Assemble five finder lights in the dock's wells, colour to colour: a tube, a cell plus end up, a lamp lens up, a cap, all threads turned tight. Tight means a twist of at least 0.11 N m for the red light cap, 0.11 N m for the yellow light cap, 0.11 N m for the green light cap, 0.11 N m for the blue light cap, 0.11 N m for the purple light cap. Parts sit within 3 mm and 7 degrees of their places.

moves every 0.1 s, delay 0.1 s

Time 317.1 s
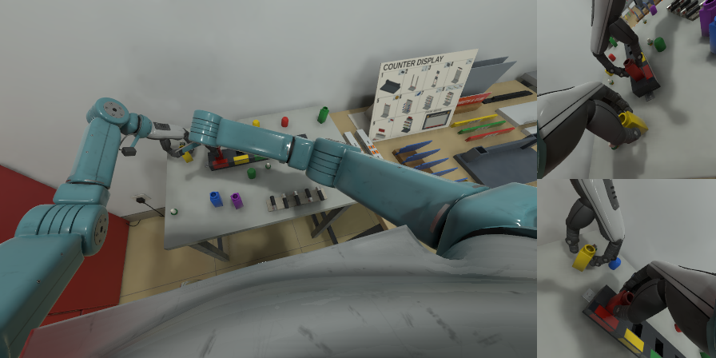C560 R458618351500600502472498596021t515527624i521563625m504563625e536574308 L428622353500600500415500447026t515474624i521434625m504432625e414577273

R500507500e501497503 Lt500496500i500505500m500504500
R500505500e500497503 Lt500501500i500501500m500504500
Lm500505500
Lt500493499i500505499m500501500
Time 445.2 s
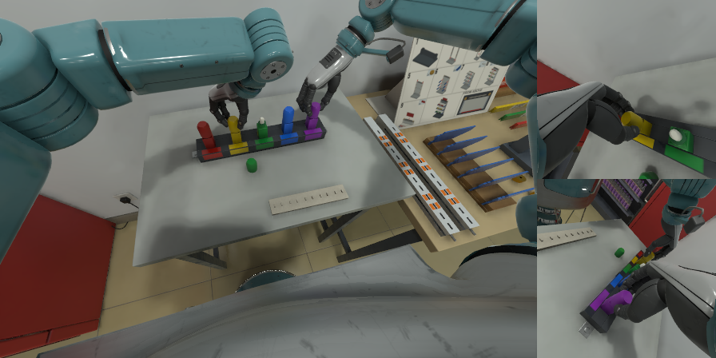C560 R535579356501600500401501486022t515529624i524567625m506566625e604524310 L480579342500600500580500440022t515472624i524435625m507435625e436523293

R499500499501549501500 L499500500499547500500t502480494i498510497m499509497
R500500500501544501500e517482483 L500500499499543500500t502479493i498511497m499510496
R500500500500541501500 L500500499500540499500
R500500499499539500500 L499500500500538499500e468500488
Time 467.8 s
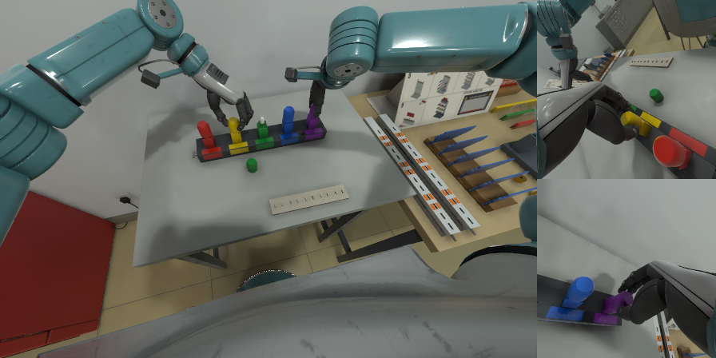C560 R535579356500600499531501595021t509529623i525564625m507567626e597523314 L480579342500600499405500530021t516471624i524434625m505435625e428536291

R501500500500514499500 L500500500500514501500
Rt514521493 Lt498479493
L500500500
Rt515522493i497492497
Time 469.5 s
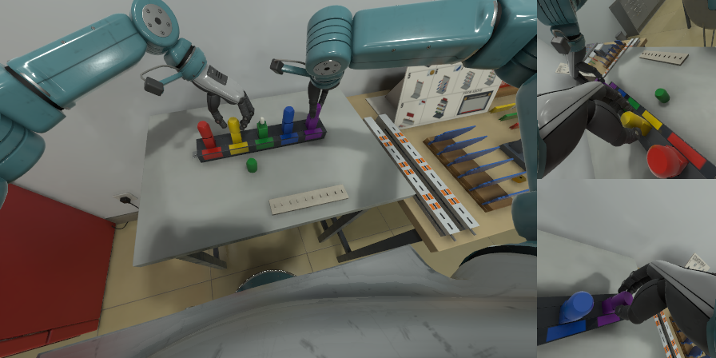C560 R535579356500600499547500588021t512529624i525563625m507566625e593522315 L480579342499600500401499490032t516477624i524430625m506430625e413534286

hold
hold
L499499501t499496500i500504500m500504500
L499499502500501499500
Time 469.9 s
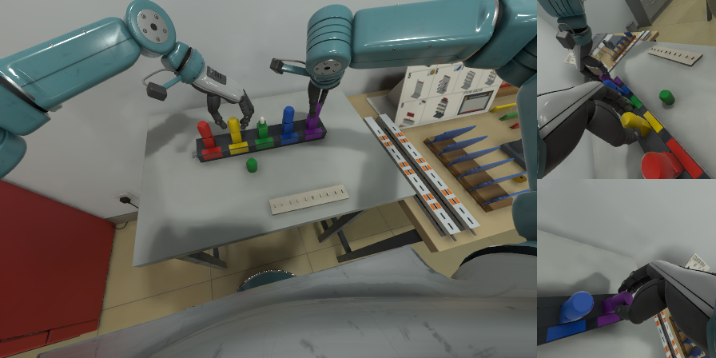C560 R535579356500600499547500589021t513529624i525563625m507566625e593522315 L480579342500600500401500487031t516476624i524430625m506430625e412534286

Li500504500m500504500
L500500500500501500500t500497500i500504500m500504500
L500500500500502501500t500502500i500499500m500504500
L500500500500504500500t500498500i500501500m500501500
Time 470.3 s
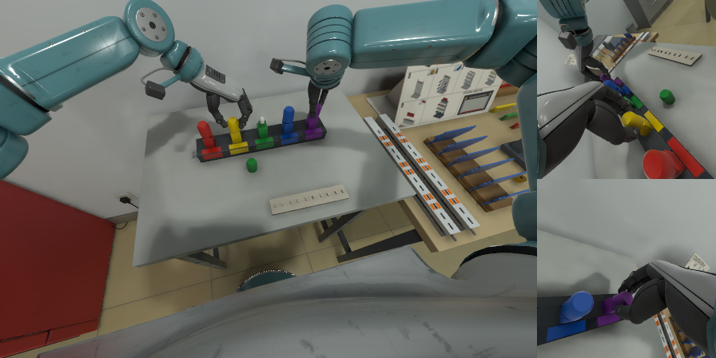C560 R535579356500600499547500589021t513529624i525563625m507566625e593522315 L480579342500600500401500489025t515474624i524433625m506435625e413534286

L500500500500511500500t501488497i499505498m500504498
Ri496491497m498486494 L500500500500519500500t501482495i499508498m500505497
L501500500500525500500t500487497i499507499m500505498
L501500500500528500500t500487496i499508498m500506498
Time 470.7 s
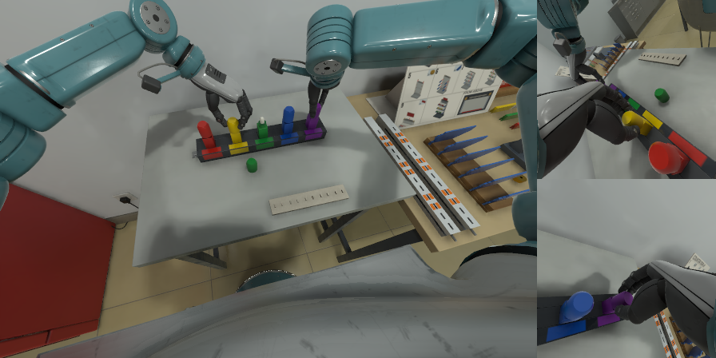C560 R534579356500600499546500589021t512529624i524563625m506566625e593522315 L480579342501600500401501513022t518471624i524433625m506435624e419535289

L501500500500529501500t498485496i499511497m500507498
L501500500500527501500t497483494i499512496m500507497
L500500499500518500500t496481493i499513496m500508497
Lm500507497
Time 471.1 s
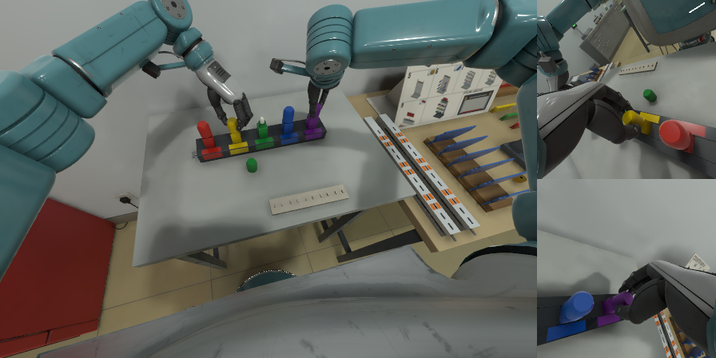C560 R534579356500600499546500589021t512529624i524563625m505566625e593522315 L480579342501600499412501547021t519471623i524433625m506437624e433534293

hold
Lt495481494
hold
Lt497490498i499506499m500503499
L500500500500499501500t500500499i499500500m500500501
Lt500501500i500499500m500499500
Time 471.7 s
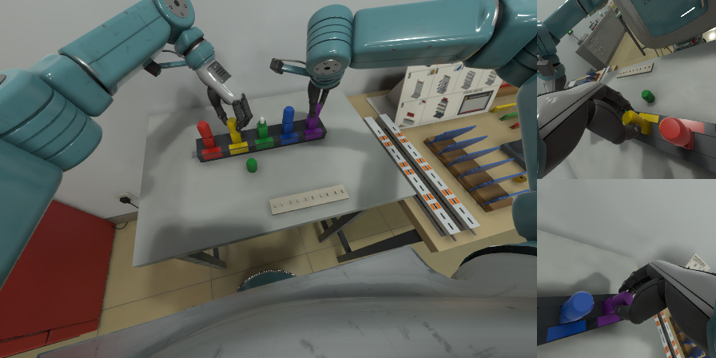C560 R534579356500600499546500589021t512529624i524563625m505566625e593522315 L480579342500600499411501547023t520472624i524432626m506436625e434534293

Lt500501500i500499500m500498500
L499500500501498500500t499501500i500498500m500498500
L500500499501495500500t500502500i500498500m500497500
L500500499500487500500e479499496
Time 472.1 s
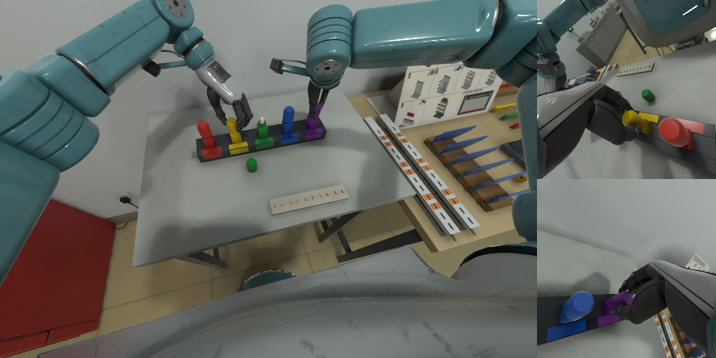C560 R534579356500600499546500589021t512529624i524563625m505566625e593522315 L480579342500600500410500543027t519474624i524430626m506433625e431535292

L500500500500476500500t500501500
L500499500500468500500
L500500500500466499500
L501499500500473499500i500501500
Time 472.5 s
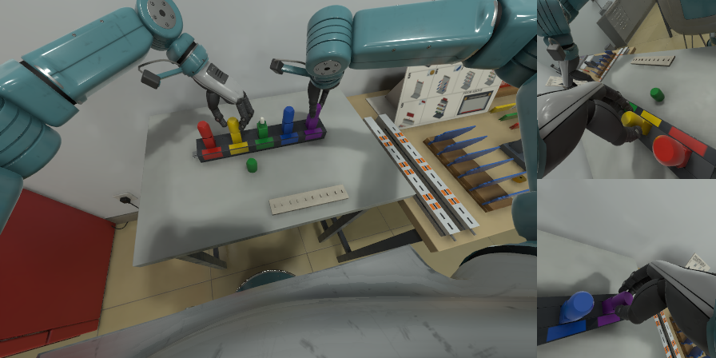C560 R534579356500600499546500589021t512529624i524563625m505566625e593522315 L480579342500600500400500504029t519475624i524429626m506432625e417535288

L501500499500486499500
hold
L500500500t498501500m500498500
Lt497502501i500499500
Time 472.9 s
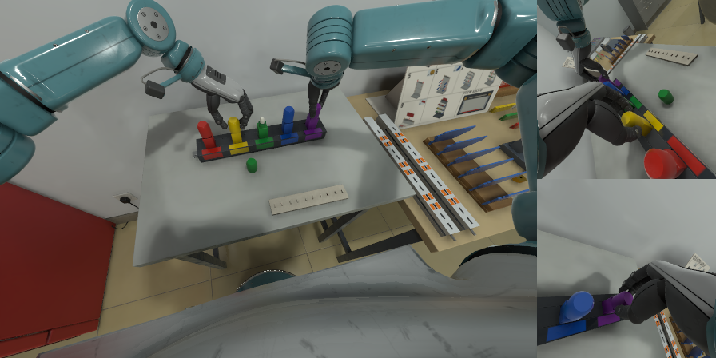C560 R534579356500600499546500589021t512529624i524563625m505566625e593522315 L480579342500600500400500491029t519475624i524430626m506432625e413535287

Lt496500501i500503500m501502501
L500500500500501500500t497497501i500505500
L500500500500502500500t498495500i500506500m500504500
Lt500494500i500506500m500505500
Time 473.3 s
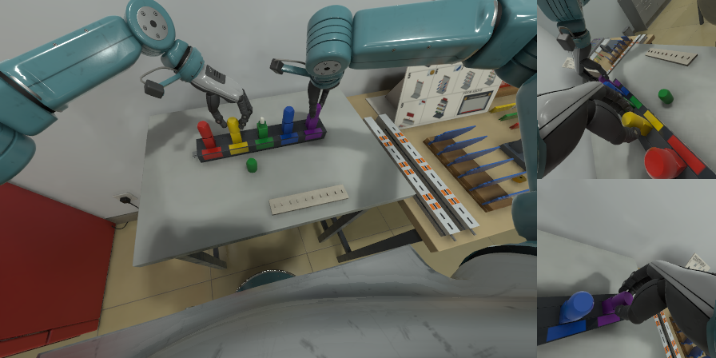C560 R534579356500600499546500589021t512529624i524563625m505566625e593522315 L480579342501600500400501493026t515474625i524433626m507433625e414535287

Lt500499500i500501500m500505500
L500500500500501501500t500497499i500503499m500501500
L500500500500504501500t501488497i499506498m500503498
L500500500500511500500t501479494i499510497m499507496
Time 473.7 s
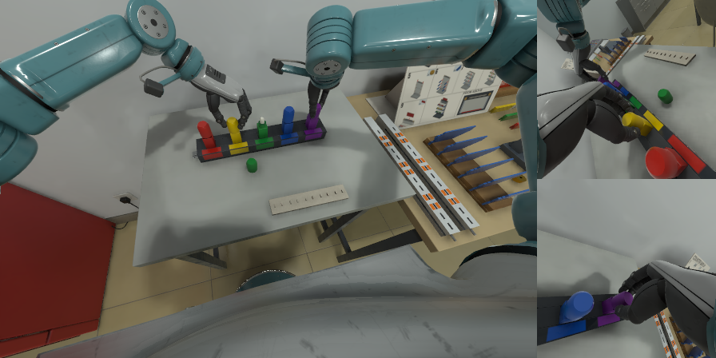C560 R534579356500600500546500589021t512529624i524563625m505566625e593522315 L480579342500600500400500496023t515473625i524435626m507435625e415535287

L500500500500519500500t501481495e518498508
L501500500500524500500i498511497
L501500500500525500500t500480494i498512497m500508497
L500500500500525500500t498478493i498514496m500509497
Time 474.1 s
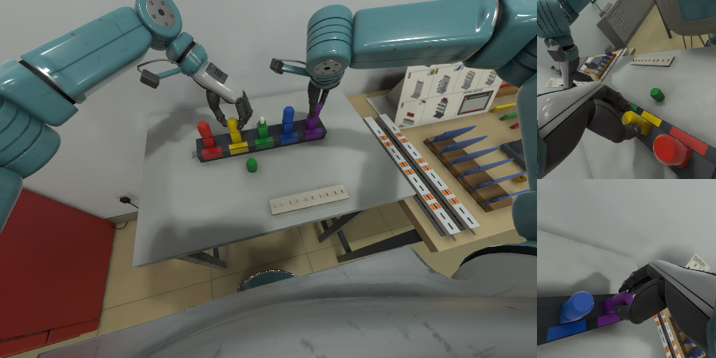C560 R534579356500600499546500589021t512529624i524563625m505566625e593522315 L480579342501600500405501530021t521471625i524433626m505437625e424535290

L500500500500524501500t495477492i498516495
L500500499500516501500t492477492
hold
hold
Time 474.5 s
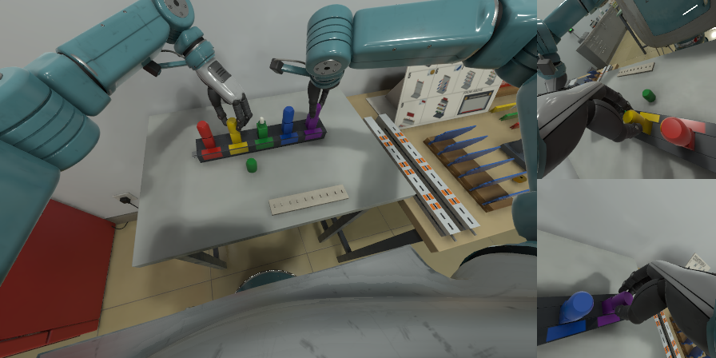C560 R534579356500600499546500589021t512529624i524563625m505566625e593522315 L480579343501600500411500546020t521471625i523433626m505439624e434534293

Lt491477492m501506497
hold
Rt508512497i499495498m500493497 L499500499500502501500t495488497i499509498m500503499
R502500500500503500500t500501500i500499500m500499500 Lt501500500i500501500m499500500
Rt500499500i500501500m500501500 L499500499500502500500t501501500i500499500m500499500
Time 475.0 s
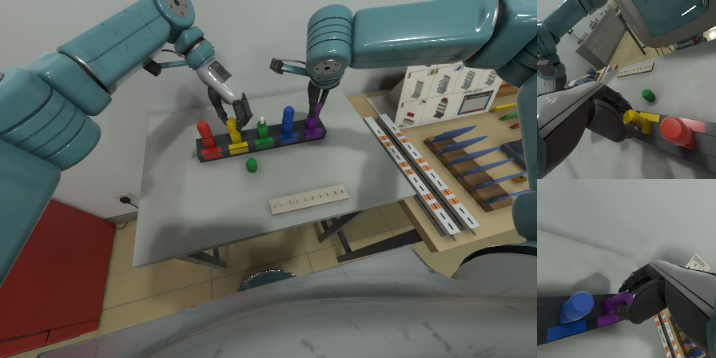C560 R535579356500600500547500588022t511527624i524563625m506566625e593522315 L480579343500600500412500548021t521472625i523432626m505439625e434534293

Rt501499500i499502500m500502500 Lt500501500i500499500m500498500
Rt502499500i499503500m500503500 Lt499502500i500498500m500497500
R500499500t502498500i500503500m500503500 L500499500t500503500i500498500m500496500
R500492500500499500500t502491500i500509500m500508500 L500492500500499501500t497508500i500493499m500490501
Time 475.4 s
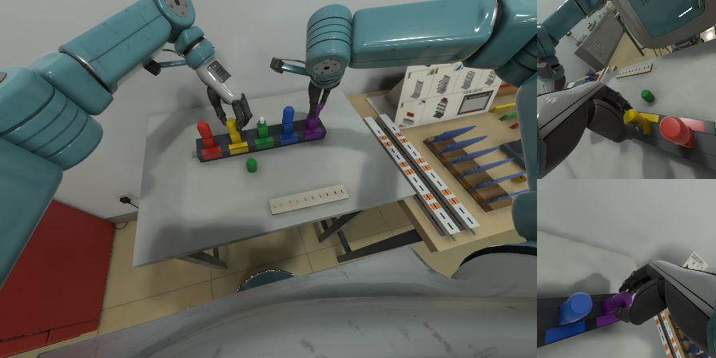C560 R535579356500600499549500587027t512525624i523567625m506569625e593522315 L480579342501600500413500549026t521474625i523430627m505436624e434534293

R499481500500495500500t502490500i500510500m500508500 L500481500500496501500t496509500i500493499m501488501
R498478499500484501500t502494500i500507500m501506500 L497477499500486500500t495507499
R496483499499469501500 L493480498500471500500e452492488
R495489498500458500500 L489487497500460500500e440493481
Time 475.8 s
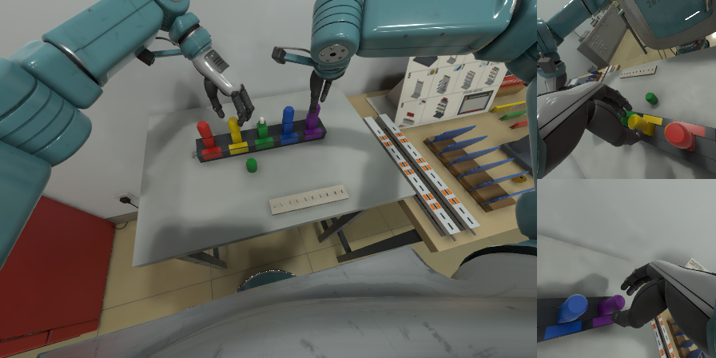C560 R534572356500600499534501594045t514517624i524576625m506577625e598519312 L479572342500600500407499536044t517482624i523423626m506424626e425531291

R493492498500455500500 L488491496500456499500t499501500e442493476
R492494498500454500500 L487493495501455499500i500501500e449491474
R491495498500454500500 L485495495500455499500e458486474
R491496498500454501500 L485496495500456499500e467481476
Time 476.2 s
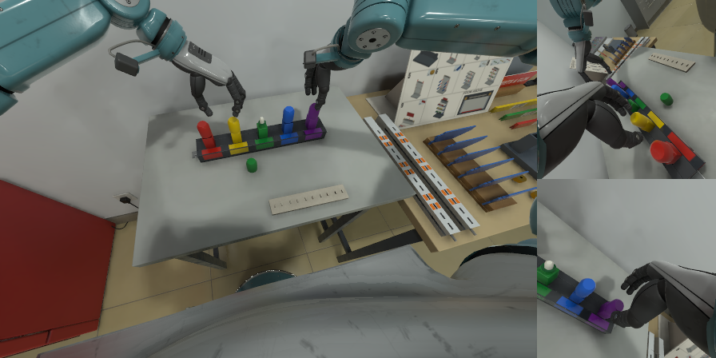C560 R531569355501600499462501593045t515517624i524577625m507577625e608521306 L473568341499600501406499466045t516484624i523423626m506424626e403526281

R491496498500454501500 L485497495500456499500
R492498498500454501500 L486499495500456499500
R491498498500454500500 L486500495500455499500
R490498498500453500500 L486502495500455499500
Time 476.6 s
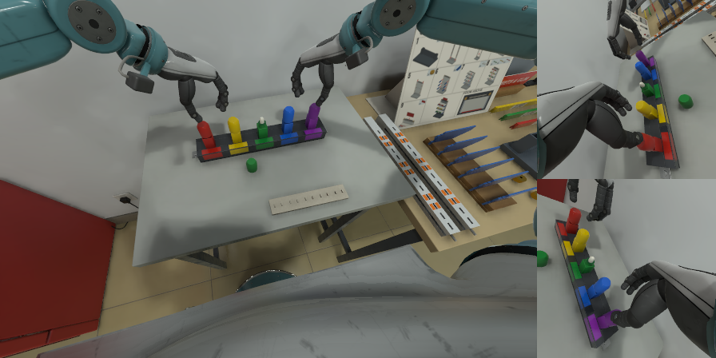C560 R528568354500600500418501557045t515517624i524577625m507577625e609524306 L467567339499600501438500421045t516484624i523423626m506424626e396517274

R490499497500453500500e479505516 L487504496500455499500
R490500497500453501500e474505518 L490506498500460500500
R490500497500454501500 L494506499500468500500
R490500498500454500500 L496505499500479500500
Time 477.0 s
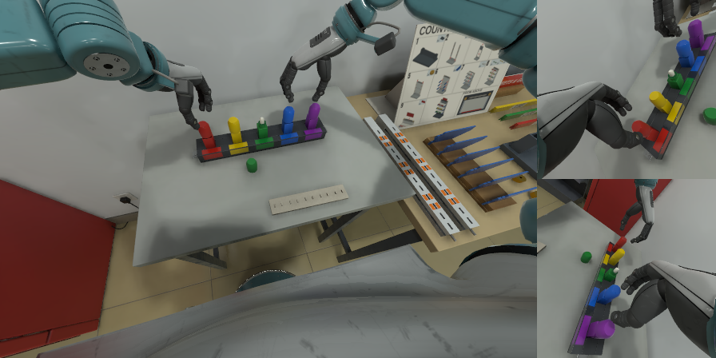C560 R523567353500600500400500494045t515517624i524577625m507577625e599527313 L462569337499600501493501400045t516484624i523423626m506424626e398514275

R490500498501454500500 L498503500500490500500
R490501497501453500500e452500518
R491503498500454500500e449498515
R492503498500454500500e447498512 Le500497499
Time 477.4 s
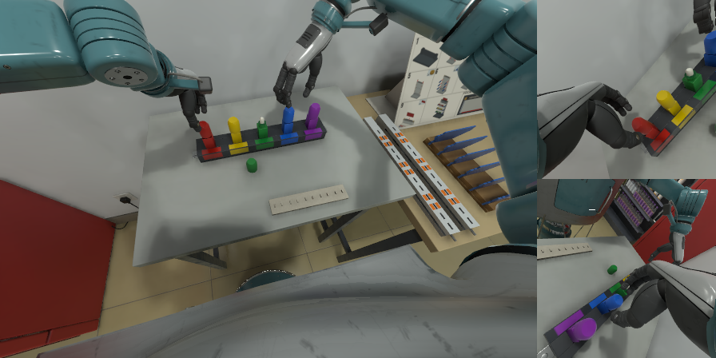C560 R519568352499600500432500427045t515517624i524577625m507577625e579527321 L462570337499600501507501400045t516484624i523423626m506424626e400514276

R493505499500454499500e446498507
R495505499501459499500
R497505499501469499500
R499504500501481500500e481494500
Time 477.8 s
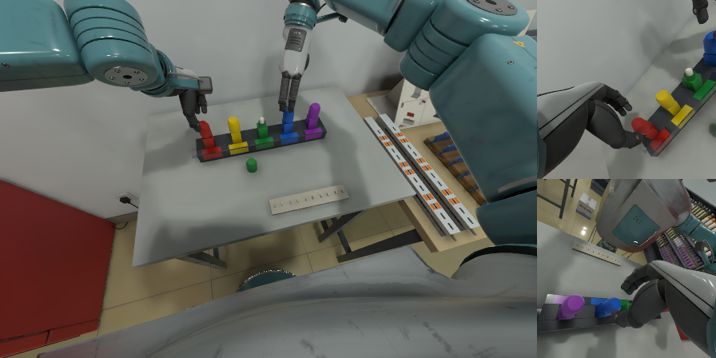C560 R517569351499600500478500402045t515517624i524577625m507577625e561527323 L462570337499600501507501400045t516484624i523423626m506424626e400513276

R500502500500492500500
hold
hold
hold
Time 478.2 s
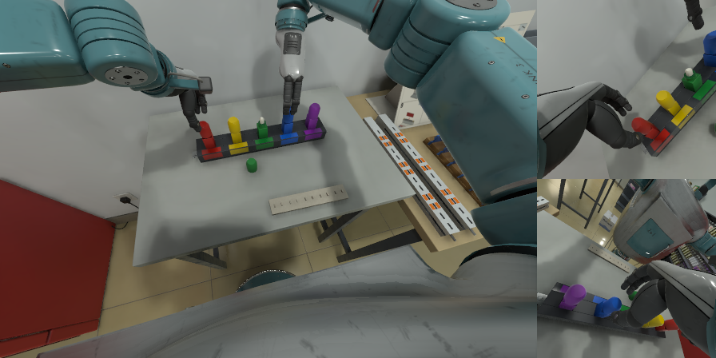C560 R516570351500600500489500401045t515517624i524577625m507577625e559526323 L462570337499600501507501400045t516484624i523423626m506424626e400513276

R500508501501500499500t501505501i500496501m500495500 L500508499499500499500t499495500i501505500m501505500
R500517502 L500517499
R500520502t500505500i500495500m500495500 L500520499t500495500i500505500m500505500
R501516501t500505500i500494500m500495500 L500517500t500496500i500506500m500506500
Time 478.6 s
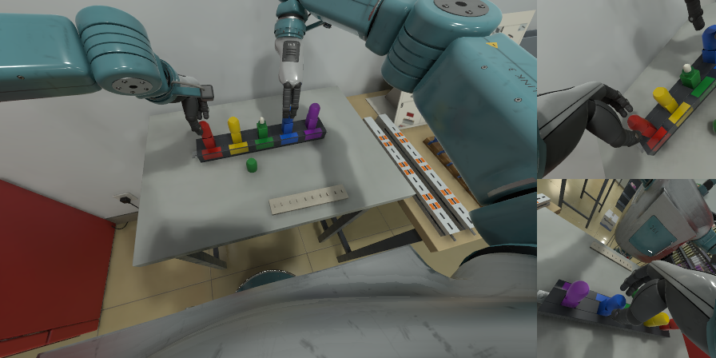C560 R516576352501600500490500401036t515521625i524573626m506572625e558528323 L462576337500600500507500400036t515479624i524428626m507428626e400516276

R500510500t500505500i500494500m500495500 L500510500t500496500i500506500m500506500
R500504500t500505500i500494500m500495500 L500505500t500496500i500506500m500506500
R500501500500501500500t500505500i500494500m500495500 L500501500500501500500t500496500i500506500m500506500
Rt500502500i500494500m500495500 L500500500500502500500t500496500i500506500m500506500
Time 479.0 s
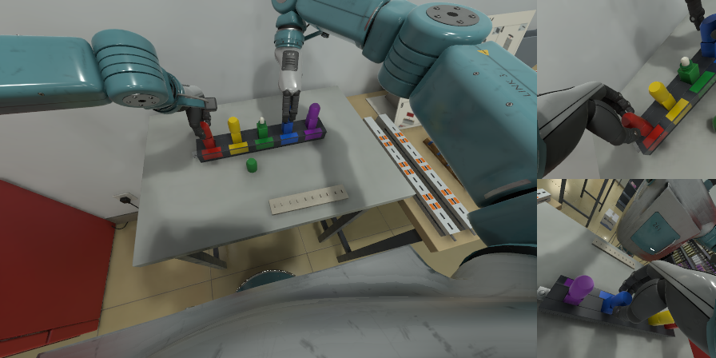C560 R516578352500600500489501401025t515526625i524566626m507567626e559530323 L462578337500600500506500400025t515475624i524435626m507435626e400518277

R500500500500501500500t500506499i500497499m500498499 Lt500496499i499503499m500502499
R500500500500501500500t501516495i499494497m500495497 Lt501487497i499506498m499505497
R500500500500502500500t502524492i498491496m499491496 L500500500500501500500t502478493i498509496m499508495
R500500500500503500500t503524492i498489497m499490496 L500500500500504500500t502476492i498511496m499510495
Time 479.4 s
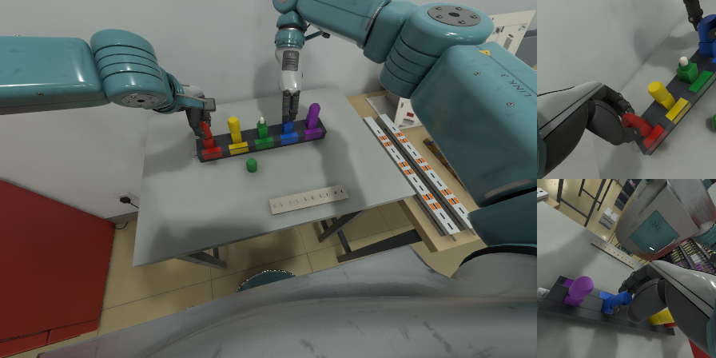C560 R517578352500600500487500401022t515528624i524565625m506566625e559530323 L462578337500600500504500400022t515474624i524437625m506437625e399518277

R500500500500511500500i498488496m499488495 L500500500500511500500i498512496m500511496
R500500500500521500500 L500500500500520500500e489500491
R501500500500533500500e535499499 L500500500500531500500t501478493i498513496
R501500500500542500500 L500500499499540500500e486499487
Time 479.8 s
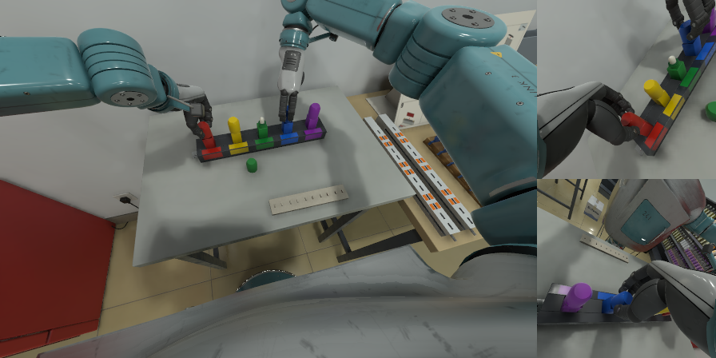C560 R517578351501600500460501408022t515528624i524564625m506566625e568530323 L462578337500600500477500403021t516473624i524436625m506437625e395518273

R501500500500546500500 L499500499499543500500
R500500500500546501500 L499500500500542500500
R500500500500545501500 L499500500500542500500e499514502
R500500500500546500500 L499500500500543500500
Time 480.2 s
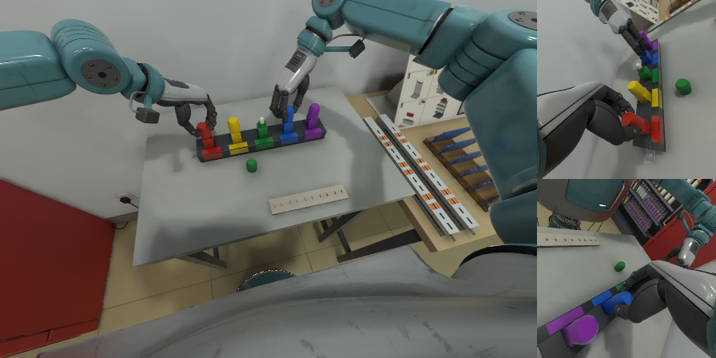C560 R517579352501600500412501452022t515528624i524564625m506566625e587530318 L461579337499600499426499433021t515473624i524436625m506437625e393522272

R501500500500549500500e539488483 L500500500500546500500
R500500500501548500500 L500500500500546500500
R501500499501545501500e524479485 L501500500500543500500e525512521
R500500499500543501500 L501500500500540500500
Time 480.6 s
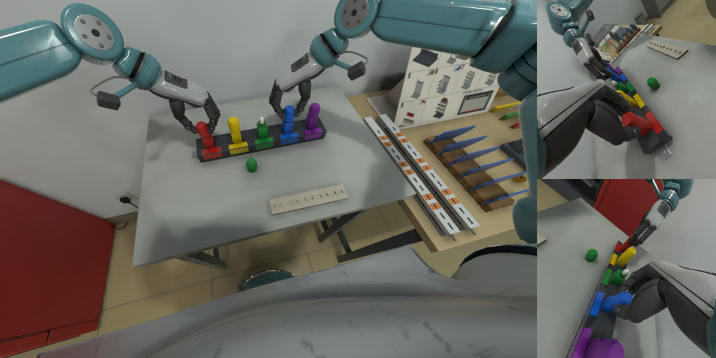C560 R517578351501600500402501518022t515528624i524564625m506566625e600524312 L462578337500600500400500490021t515473624i524436625m506437625e400530278

R500500499500541501500 L500500500500538501500
R500500500500540500500 L500500500500537501500
R500500500500540500500e498497501 L500500500500537501500
R500500500500543500500 L500500500500540501500
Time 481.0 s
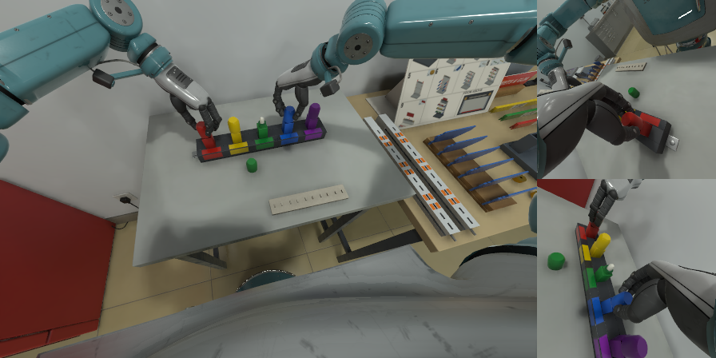C560 R517578351501600499427501569022t515528624i524564625m506566625e602519310 L462578337500600500410500543021t515473624i524436625m506437625e414532287

R500500501500548501500 L500500501500544501500
R500500501500553500500 L500500501500541501500
R499500501500557500500e458492518 L500500500500525501500
R499500500501559500500
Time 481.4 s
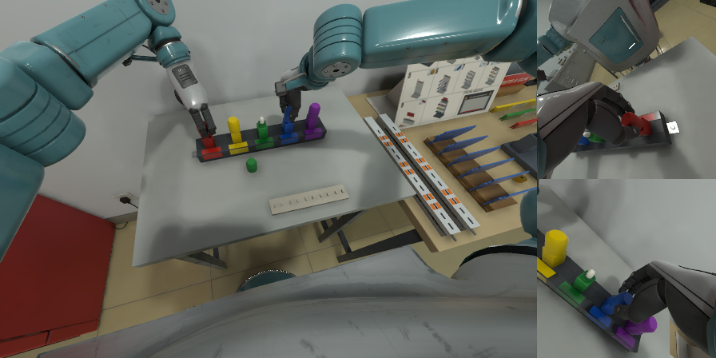C560 R516578351500600498492502600022t515528624i524564625m506566625e590517316 L462578337500600500444500583021t515473624i524436625m506437625e434531293

R499500500501560500500e448494515
R500500500500560500500 L499500500
R500500500500560499500e445486505
R500500500500560499500e443477499
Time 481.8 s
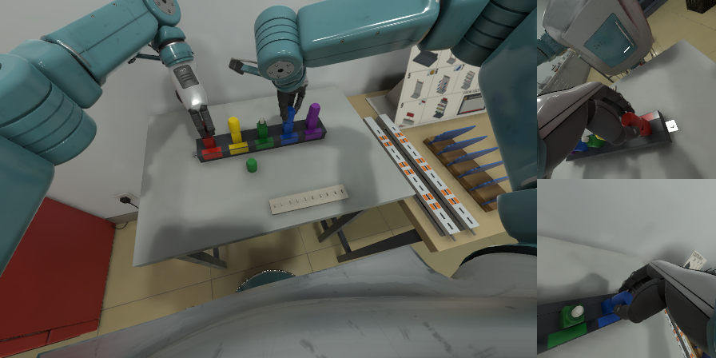C560 R516579351499600499571502571022t515528624i524564625m506566625e569515321 L462579337499600500444499583021t515473624i524436625m506437625e435531293

R500500500500560499500e447479495
R500500501500553499500e460494496
R500499501501531500500
R500499500501511500500
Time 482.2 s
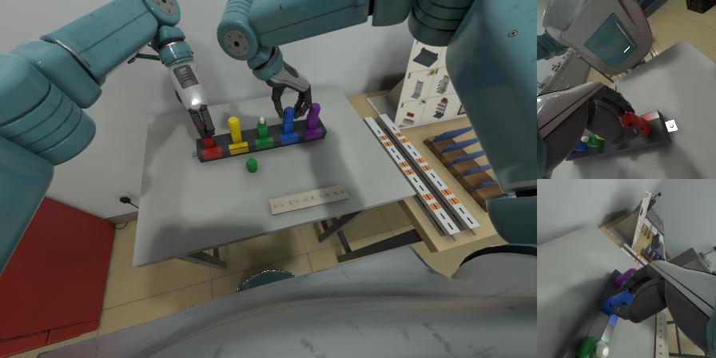C560 R516579351499600501600501507022t515528624i524564625m506566625e553510319 L462579337499600500444499583021t515473624i524436625m506437625e435531293

hold
hold
R500500500500499500500t502521493i499490497m500490496 Lt501480494i498511497m500510496
R501500500500498500500t501510498i499495499m500495499 Lt500491498i499505499m500505498
Rt500499500i499500500m500501500 Lt500501500i500500499m499500500
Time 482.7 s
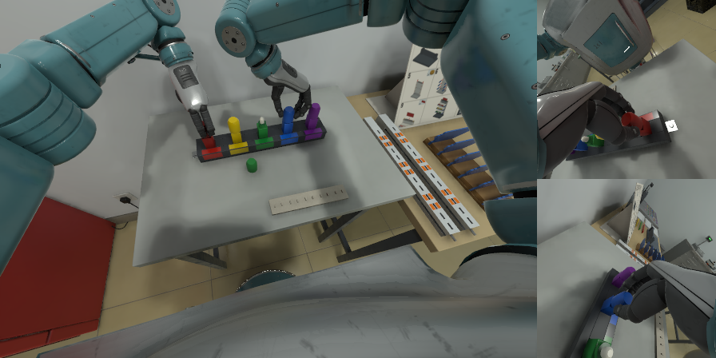C560 R516579351499600501600501507022t515528624i524564625m506566625e553510319 L462579337499600500444499583021t515473624i524436626m507437625e434531293

R500500500t500499500i500501500 L500500500500499500500t500501500i500499500m500499500
R500500500500497500500t500499500i500502500m500502500 Lt500501500i500498500m500498500
R500500500500491500500t500499500i500502500m500502500 L500500500500499500500t500501500i500498500m500498500
R500500500500473500500t500497500i500504500m500504500 L500500500500496500500t500503500i500496500m500496500
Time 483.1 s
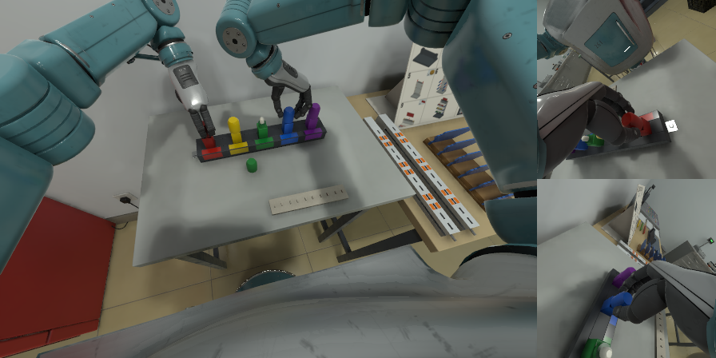C560 R516579351499600500599501512027t515526625i524567625m506568625e554510319 L462579337499600500443499582026t515475624i524434626m506435626e434531293

R500500500500455500500t500497500i500503500m500502500e523484497 L500500500500491500500t500504500i500495500m500493500
R500500499500446500500 L499500500500473500500t500502500m500495500e461499491
R500500499500444500500 L499500500501454500500
R500500500500444500500i500501500 L499499499500443500500t500499500
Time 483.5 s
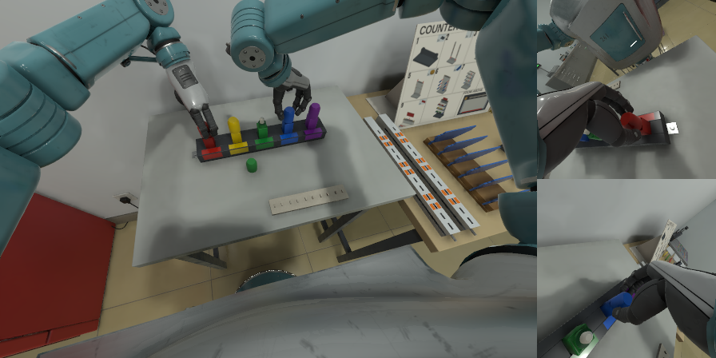C560 R516578351499600500573501569032t515523625i524570625m506570625e566504317 L461579337498600500423498564034t515478624i524429626m506429626e419531289

R500499500500444500500e549497491 L500499499500441499500e438497469
R501500499499445500500m500501500 L501499499500441499500
R501500499499446500500e548504487 L500499499501443499500
R501500500500451500500 L500499499501449498500e471476474
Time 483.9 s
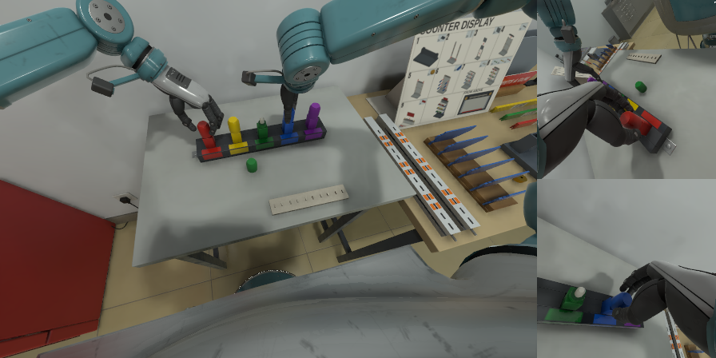C560 R516578351500600499501501600033t515523625i524571625m506571625e587504313 L461578337497600499401497486034t515478624i524429626m506429626e398527277

R501500501500457501500 L501499499501455498500
R501501501500461501500 L500500500500459499500
R501501501499463500500 L500500500500461499500e501469493
R500500500500464500500 L501500499500462499500e504479498
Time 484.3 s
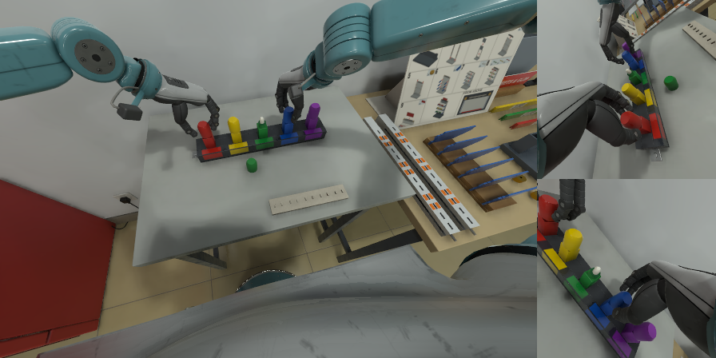C560 R517579351500600499442501582033t515523625i524571625m506571625e598508309 L461579337499600499429499429034t515478624i524429626m506429626e394515271

R500499500500464500500 L501500499500462499500e505491502
R500500501500464500500e507520502 L500500501500462500500
R500500502500463500500 L500499502501462500500
R501501500500462500500 L501500501501462500500
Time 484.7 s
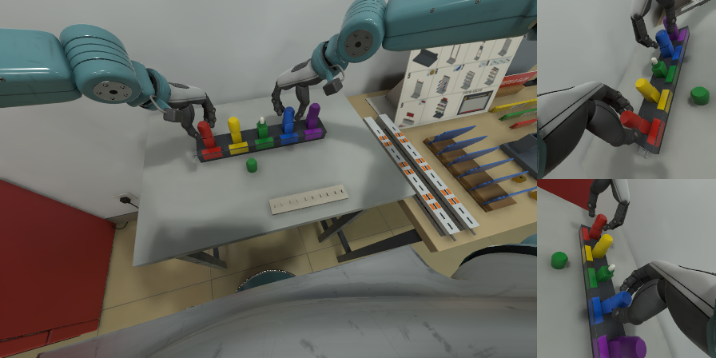C560 R517578351501600499407501536033t515523625i524571625m506571625e600514310 L462578337500600499482499402034t515478624i524429626m506428626e398512274

R500500500500458500500 L501500500500457499500
R499500500500454500500 L500500500500452499500
R499500500500449501500e468516518 L500500501500448500500e540496523
R499500500500446501500 L501500501500445500500
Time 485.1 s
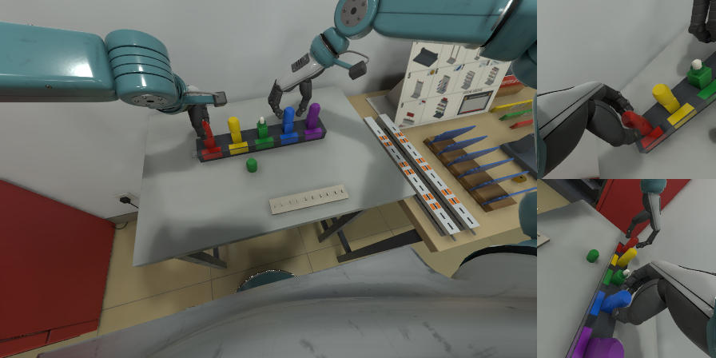C560 R517578351501600499402501482033t515523625i524571625m506571625e592524316 L462578337501600500538499408034t515478624i524429626m506428626e410511282

R499500500500444500500 L501500500500442500500e547504522
R500501500500444500500 L501500499500441500500
R500500500501444500500e439501511 L500500500500442501500e543511517
R500500501501444499500 L500501500500443500500e543508512
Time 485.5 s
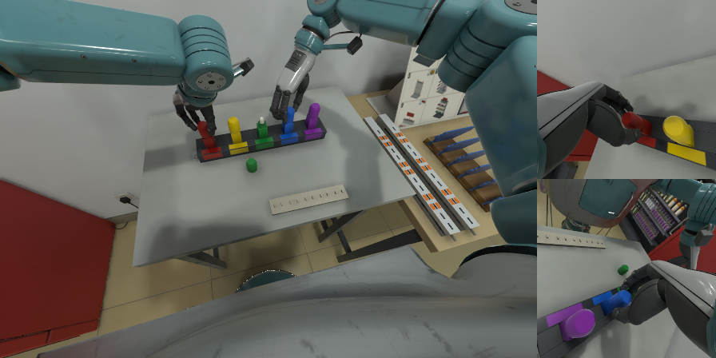C560 R517579351499600500444499417033t515523625i524571625m506571625e570527322 L462578337501600501594499466034t515477624i524429626m506428626e429514290

R499499501501457499500 L500500500500457500500
R500500500501479498500 L500500500500479500500
R501500500
L501500500
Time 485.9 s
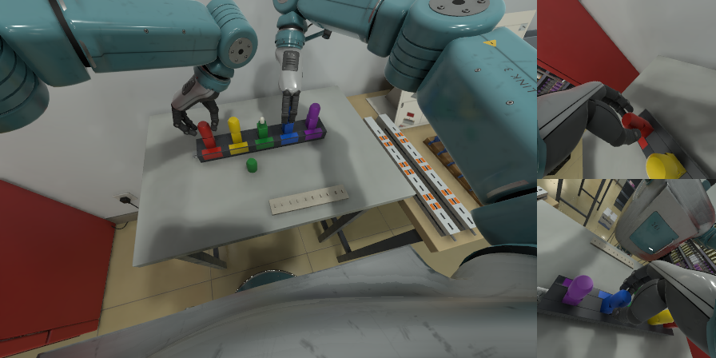C560 R516578351500600500490500401033t515523625i524571625m506571625e558527323 L462579337500600501599499516034t515478624i524429626m506428626e436516292

R500500501500500500500
hold
R500500500
Rt500504500i500497500m500497500 Lt500497500i500504500m500504500
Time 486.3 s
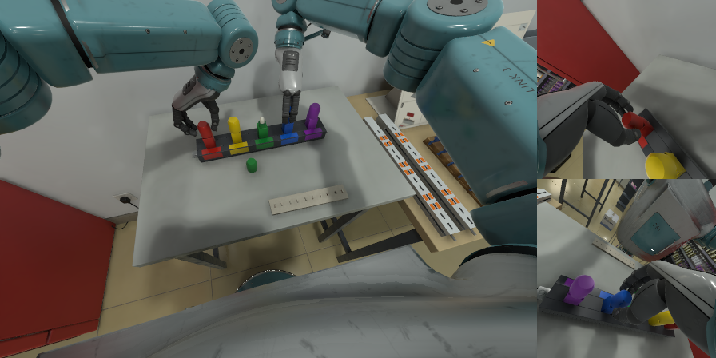C560 R516578351500600500490500401033t515523625i524571625m506571625e558527323 L462578337500600501599499515034t515477624i524429626m506429626e437516292

R500500500500501500500t500506500i500495500m500495500 L500500501500501500500t500496500i500506500m500506500e499504501
R501501500500502500500i500495500 L501500501499502500500t500496500i499506500m500506500e499506501
Rt500505500i500495500m500495500 Lt500496501i499506500m500506500
Rt501500500i500500499m500495500 Lt500501500i500501499m500506499
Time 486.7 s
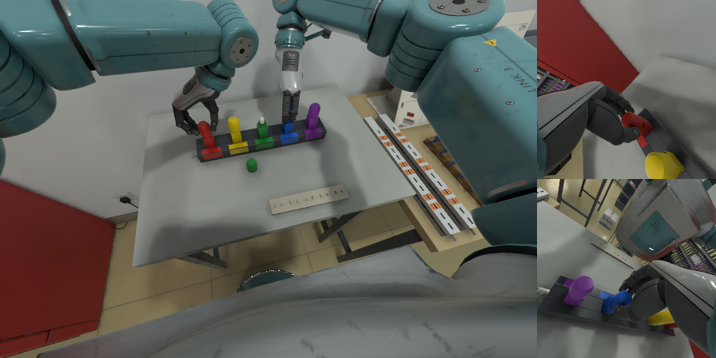C560 R517578351500600500488500401024t515527625i524567626m506567625e559527323 L462578337500600500599500513025t515474625i524434626m506435626e436518292

R500500500500501500500t501506498i499497499m500498499 L500500500500501501500t500495499i500503499m500502499
R500501500500504500500t502515495i499493498m500495497 L500501500500504501500t501485496i499507498m500505497
R500500500500512500500t502519494i499491498m500494497 L500500500500512500500t501481495i499508498m500506497e494493498
R500500500500523500500t501516495 L500500500500522500500t501484495
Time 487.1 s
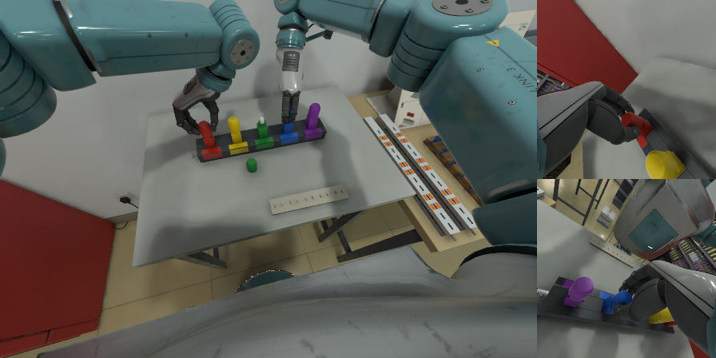C560 R517579351500600500480500402022t515529624i524566625m506566625e561527323 L462578337500600500600500506022t516473624i524435625m506436625e435517292

R501500500501539500500 L500500500500537500500t501484495i499510497m500508497e477484492
R501500500501553500500t502516495m500492497 L500500500500550500500
R501500499500559500500t503518494i498490497m500491496e563494487 L500499500500555500500t501483495
R501500500500560500500t503521493i498489497m500490496 L500500500500556500500t501481494i498511497m499509496
